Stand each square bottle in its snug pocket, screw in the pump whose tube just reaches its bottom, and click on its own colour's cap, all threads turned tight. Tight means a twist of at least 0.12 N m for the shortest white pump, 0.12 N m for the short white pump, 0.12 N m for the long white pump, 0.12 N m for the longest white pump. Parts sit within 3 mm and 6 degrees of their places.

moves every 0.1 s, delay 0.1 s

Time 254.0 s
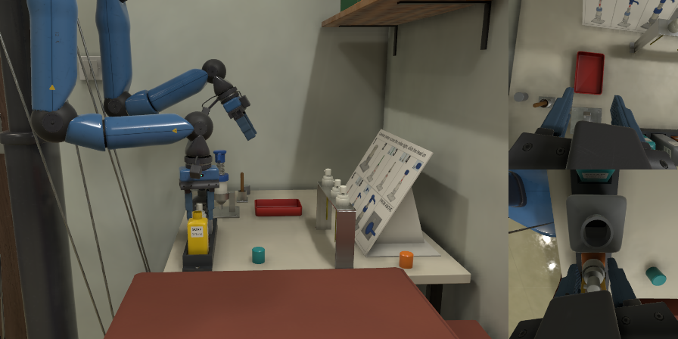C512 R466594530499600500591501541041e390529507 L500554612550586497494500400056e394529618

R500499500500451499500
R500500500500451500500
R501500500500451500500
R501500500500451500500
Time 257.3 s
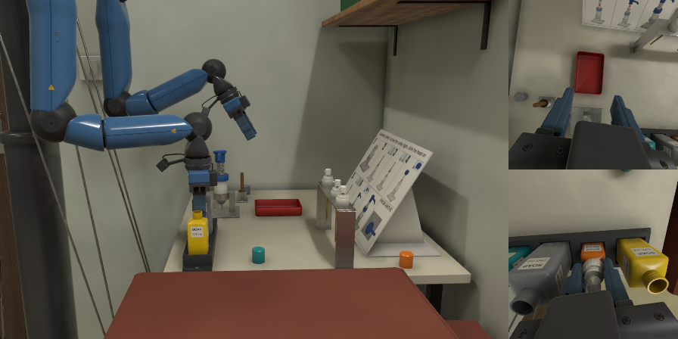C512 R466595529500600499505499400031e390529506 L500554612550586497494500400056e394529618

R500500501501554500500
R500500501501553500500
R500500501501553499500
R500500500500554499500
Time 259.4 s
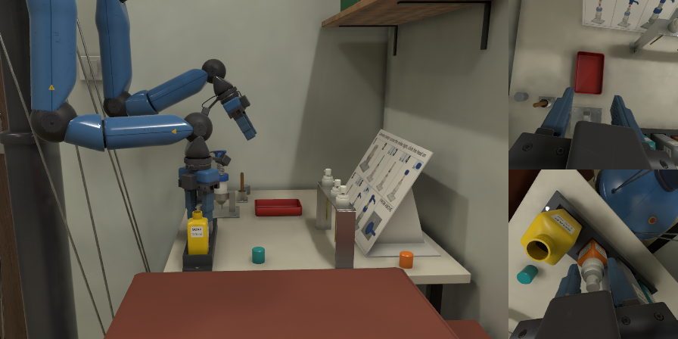C512 R466595530500600500412500547041e390529507 L500554612550586497494500400056e394529618

R500500500500448500500
R500500500500447500500
R500500500500447500500
R500499500500448500500
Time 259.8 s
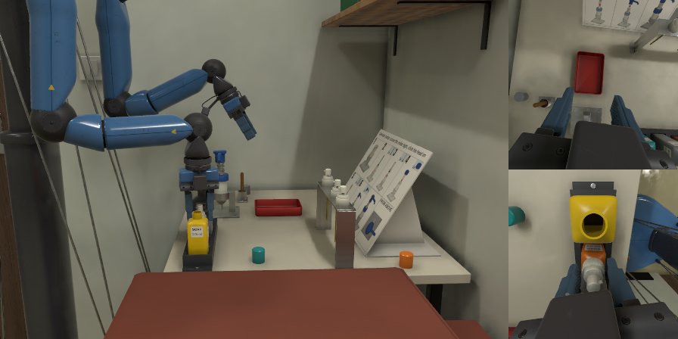C512 R466595530500600500409500458041e390529507 L500554612550586497494500400056e394529618

R500499500500448500500
R500500500499448500500
R500500500499448500500
R500500500500447500500
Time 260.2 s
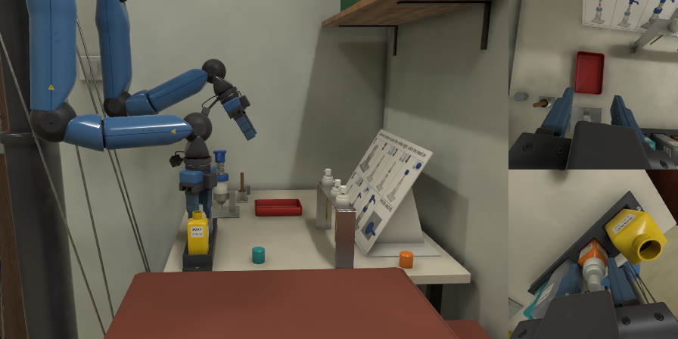C512 R466595530501600500458500409041e390529507 L500554612550586497494500400056e394529618

R500500500500448501500
R500500500500448501500
R500499500500447500500
R499500500500448500500
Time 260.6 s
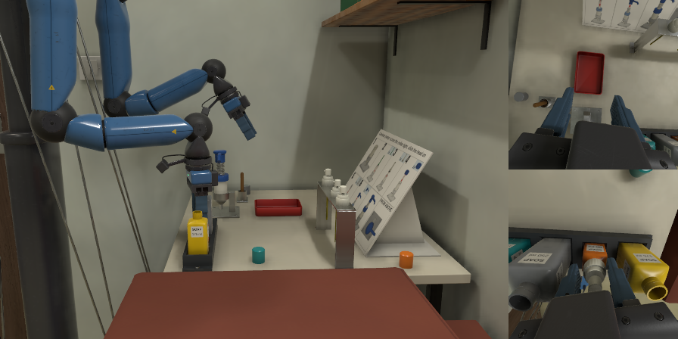C512 R466595530500600500546500411041e390529507 L500554612550586497494500400056e394529618

R499500500499448500500
R500500500500447500500
R500499500500451500500
R500499500500470500500
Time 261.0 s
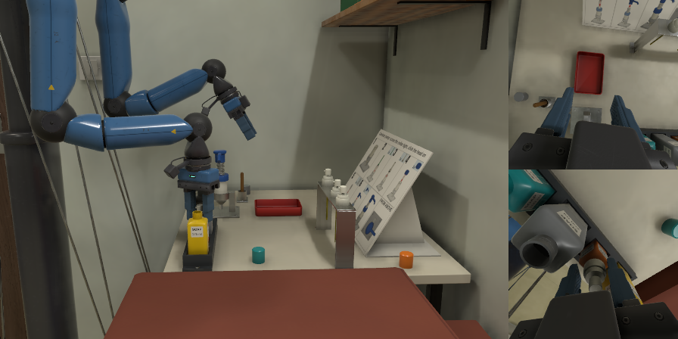C512 R466595530500600500593500463041e390529507 L500554612550586497494500400056e394529618

R500500500
R500500500500499500500
R500500500500500500484
hold
hold
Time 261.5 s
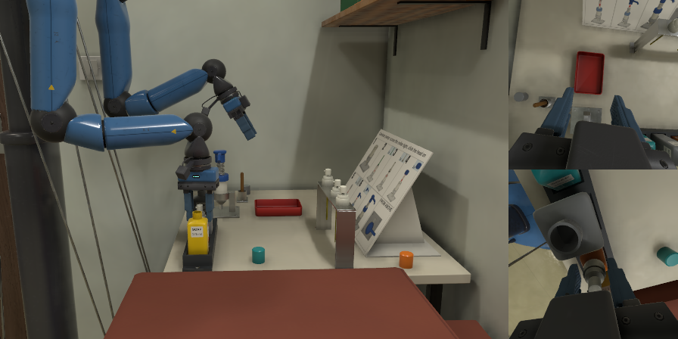C512 R466595530500600500599500489041e390529507 L500554612550586497494500400056e394529618

hold
hold
hold
R500500500500504500493
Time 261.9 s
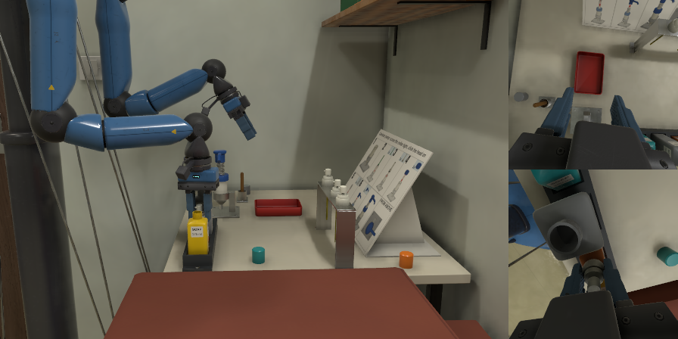C512 R466595530500600500599500489031e390529507 L500554612550586497494500400056e394529618

R500500500500522500504
R500500500500541500500
R500500500500549500500
R499500500500551500500
